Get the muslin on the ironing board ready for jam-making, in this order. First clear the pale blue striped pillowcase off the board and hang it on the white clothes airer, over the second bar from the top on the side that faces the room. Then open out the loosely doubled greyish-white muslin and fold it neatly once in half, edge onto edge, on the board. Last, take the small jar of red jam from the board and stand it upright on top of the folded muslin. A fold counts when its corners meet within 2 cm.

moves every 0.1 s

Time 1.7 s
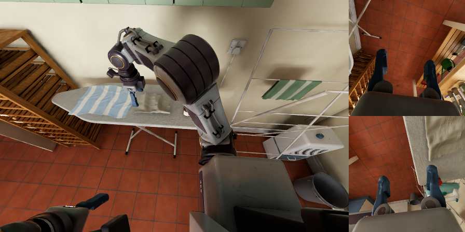C557 R463598337500600500508500600072e506532292 L463575237500600500492500400072e510529192 E414557

hold
R500503500 L500503500
R500510500e499509500 L500510500e500509500
R500519500e500518500 L500519500e500518500
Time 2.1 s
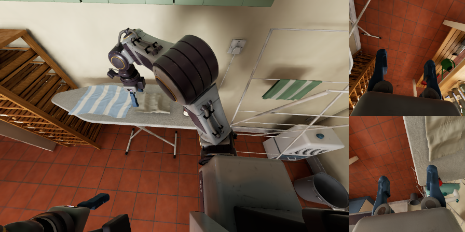C557 R463598337500600500508500600072e506531292 L463576237500600500492500400072e510528191 E414557

R500525500e500525500 L500525500e500525500
R500524500e501526500 L500524500e501526501
R500518500e501521500 L500518500e501521501
R500510500 L500510500
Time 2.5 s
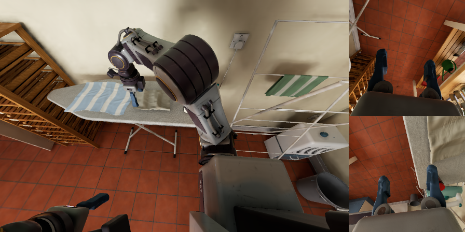C557 R463598337500600500508500600072e506531292 L463575237500600500492500400072e510528192 E414557

hold
hold
hold
hold
R499506479500495500494 L491509487500511500494
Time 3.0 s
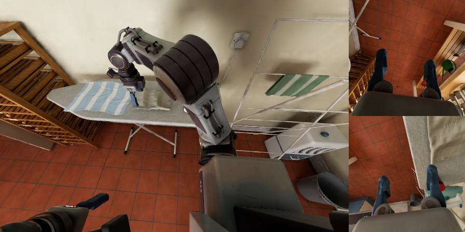C557 R463598337500600500508500600072e506532292 L463575237500600500492500400072e510529192 E414557

R497511458500490500488 L482519474500521500488
R495515442500486500500 L475526463500529500500
R496515442500485500500 L475526463500530500500
R497511459e508499477 L482518474500522500500
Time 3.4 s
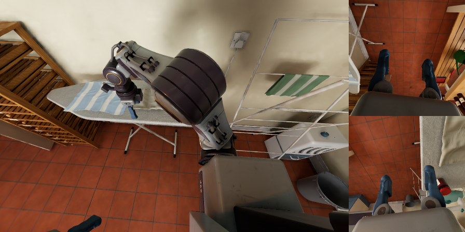C557 R461602321500600500494500600060e507532281 L456583227500600500465500406060e507528185 E414557

R499506478e513495495 L491510486
Re515492510
R500502491499497500495e515493509 L496504494500505501495
R498506473500493500500e511496495 L488512483500514500500
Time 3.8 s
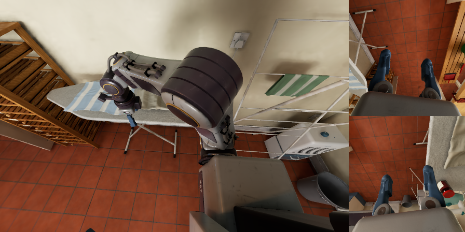C557 R461603315500600500489500599060e511530280 L454585223500600500454500411060e506528183 E414557

R496511454500488500489 L480520471500523500489
R495515442500486500500 L475525463500529500500
R495516438500485500490 L473527461500532500494
R496517437500484500500e507501484 L473528460500533500500
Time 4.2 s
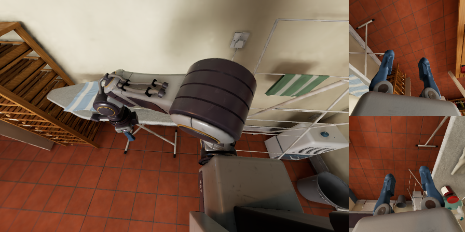C557 R459608298500600500475500597045e513530273 L446593213501600500430501429045e503529180 E414557

R496515445499486500500e508498499 L476525465500529501500
R498509464499491500500e508493520 L485516477500519501500
R499504483e507491535 L493508489
Re505492545
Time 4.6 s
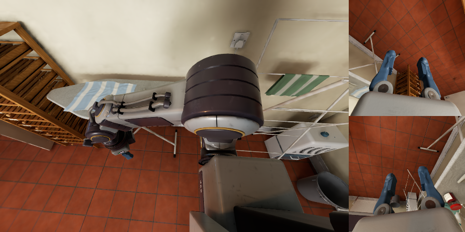C557 R458612284500600500463500593043e516529276 L440599204501600500414501449043e500531179 E414557

Re502496548
R500499499e498501548
Re494505546
Re490509545
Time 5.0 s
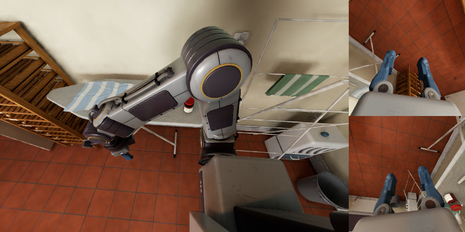C557 R458612283500600500462500593043e516528293 L440599203500600500413500450043e500530179 E414557

Re487513543
Re484517541
Re481520538
Re478523535
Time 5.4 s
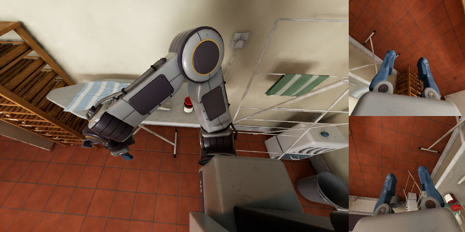C557 R458611283500600499462501593043e511533307 L440599203500600500414500450043e500530179 E414557

R500501499501499500497e476525530 L499501499500501500497
R499505482501495500500e474520511 L491508488500510500500
R498510462500491500500 L483517475500520500500
R496514446500487500500 L476524465500528500500
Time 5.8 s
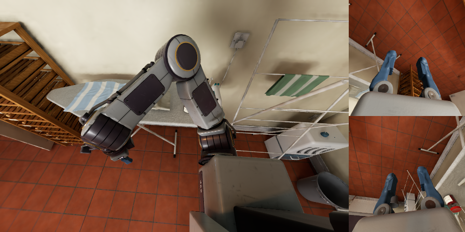C557 R458613278500600500458500591040e502540312 L437602200500600500409500458040e498531179 E414557

R495516439500485500500 L474527461500531500500
R495517437500484500500 L473528461500532500500
R496517436500484500500 L473528460500533501500
R496517437499484500500 L473528460500533501500
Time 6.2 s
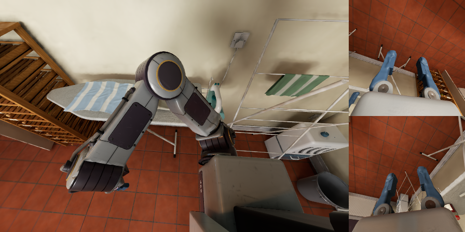C557 R456618258500600501443499582040e493541298 L428611187501600500400501494040e490536178 E414557

R496517436499484500500 L472529459500533501500
R495517436499484500500 L472529459500533501500
R495517436500484500500e488518445 L472529459499533501500
R495517437500485500500e491522445 L473528460499533501500
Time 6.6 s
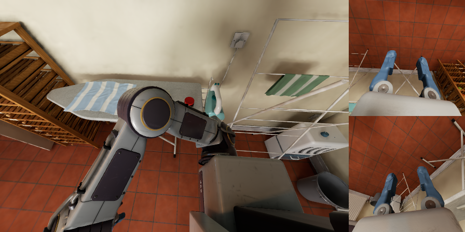C557 R454624236500600500428500570040e488546280 L418621174501600500405501533040e480544175 E414557

R496516439500485500500e495524446 L474527461500531501500
R498512455499489500500e499518460 L481520471500523501500
R499507475
hold
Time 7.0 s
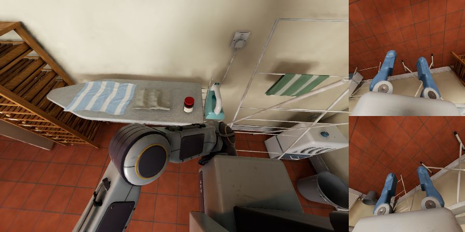C557 R453628220501600500420501559040e487552265 L412628163501600500419500558040e473552172 E414557

R499500498500499501500
hold
R499500500
hold
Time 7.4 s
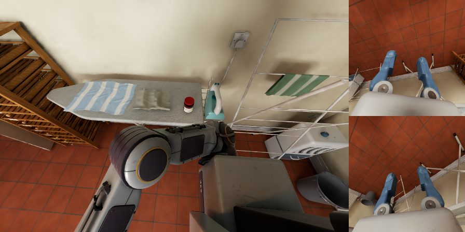C557 R452628219500600500419500559040e487552265 L411628163500600500419500559040e473552171 E414557

B501500498
R500500500 B505500492
B511499484
B518498474
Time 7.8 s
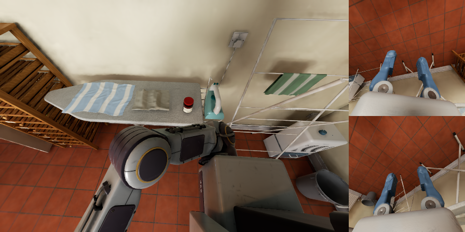C557 R452628219500600500419500559040e487552265 L411628163500600500419500559040e473552172 E414557

B524498465
B530498456
B535497448
B540496442
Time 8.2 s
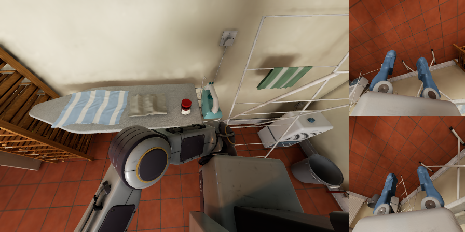C557 R452628219500600500419500559040e487552265 L411628163500600500419500559040e473552172 E414557

B544495436
B548494430
B550494426
B552493423
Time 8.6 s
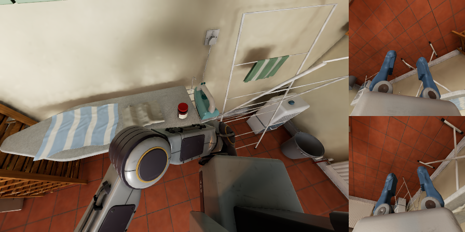C557 R452628220500600500419500559040e487552265 L411628163500600500419500559040e473552172 E414557

B554493420
B555493419
B554493419
B553493421
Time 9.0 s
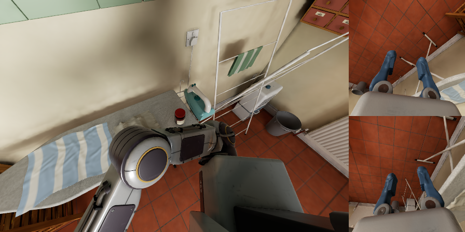C557 R452628219500600500419500559040e487552265 L411628163500600500419500559040e473552172 E414557

B552493423
B550494426
B547495430
B544495436
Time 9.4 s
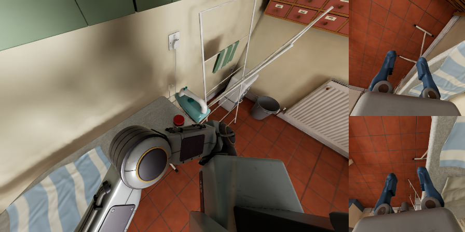C557 R452628220500600500419500559040e487552265 L411628163500600500419500559040e473552172 E414557

B540496442
B535496449
B529497457
B523498465
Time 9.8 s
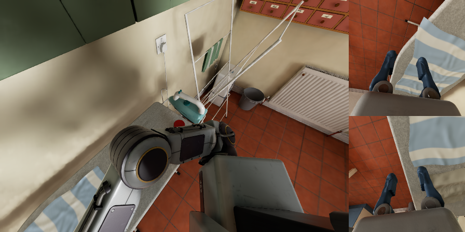C557 R452628220500600500419500559040e487552265 L411628163500600500419500559040e473552172 E414557

B517499474
B511499483
B505500492
hold
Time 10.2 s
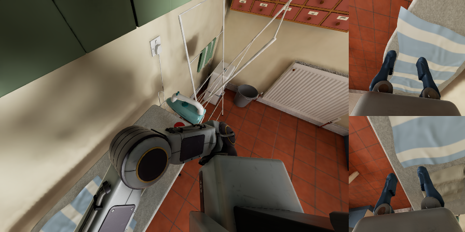C557 R452628220500600500419500559040e487552265 L411628163500600500419500559040e473552171 E414557

hold
hold
hold
E504500
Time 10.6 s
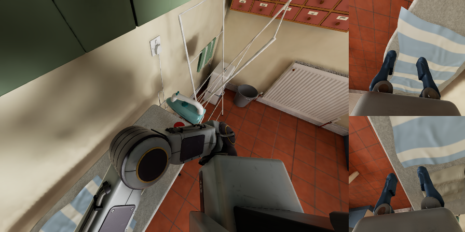C557 R452628220500600500419500559040e487552265 L411628163500600500419500559040e473552172 E414557

E520499
E546499
E578498
E608497
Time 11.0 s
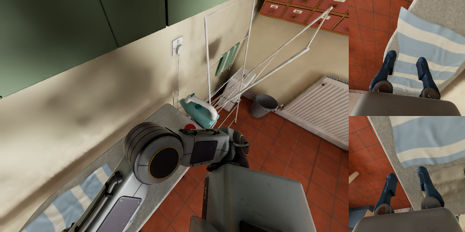C557 R451628230500600500434500575040e494552267 L398628184500600500434500575040e460552179 E427557

E633497
E649496
E658496
E657496
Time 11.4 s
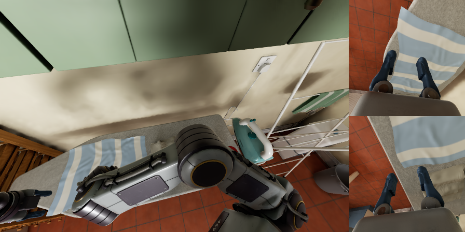C556 R459628261500600500492500600040e515552264 L389628255500600500492500600040e436553214 E463556

E648496
E629497
E603498
E571498
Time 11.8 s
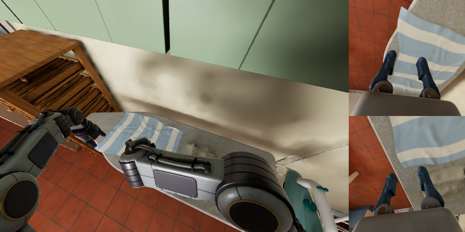C555 R479629279500600500545500590040e530553252 L417629310500600500545500589040e435553250 E495555

hold
hold
hold
hold
hold
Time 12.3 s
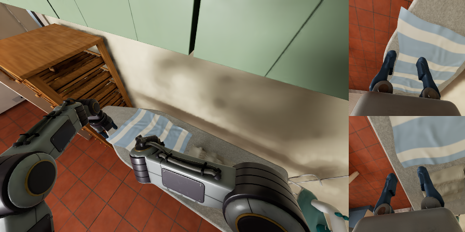C555 R484629280500600500553500585040e531553249 L424629317500600500553500585040e437553256 E500555

hold
hold
R499521502 L499521502
R498541504 L498541504
R497554504 L498554504
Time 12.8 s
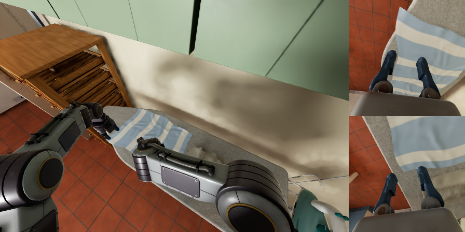C555 R483637281500600500553500585040e530556251 L424637318500600500553500585040e437556258 E500555

R497553504 L498554504
R498547502 L499547502
R499539501 L499539501
R500528500 L500528500
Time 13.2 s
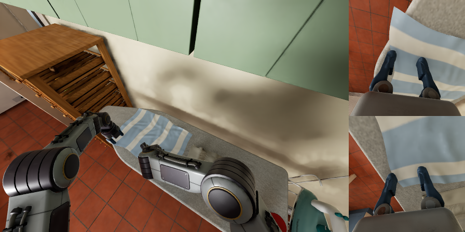C555 R483652282500600500553500585040e527565255 L424652319500600500553500585040e436566263 E500555

R500519500 L500519500
R500510501 L500511500
hold
R500503500 L500503500
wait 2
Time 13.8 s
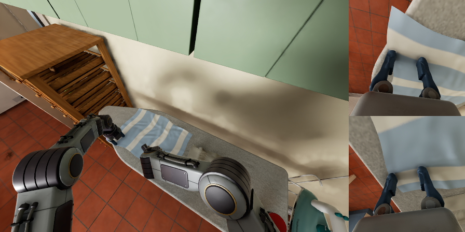C555 R483655282500600500553500585040e527568256 L424655319500600500553500585040e436569264 E500555

R500503500500500500490 L500503500500500500490
R500503500500500500490 L500503500500500500490
R500503500500500500490 L500503500501500500490
L500503500501500500490
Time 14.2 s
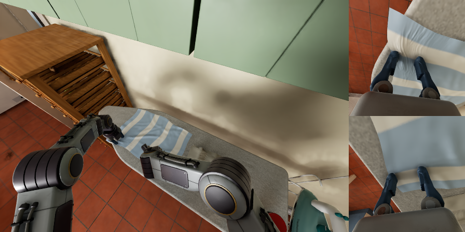C555 R483655282500600500553500585040e527568256 L423655319500600500553500585029e436569264 E500555

L501503500500501500490
L501503500500501500490
L501503500500500499490
R501503499500500500490 L501502499500500499491
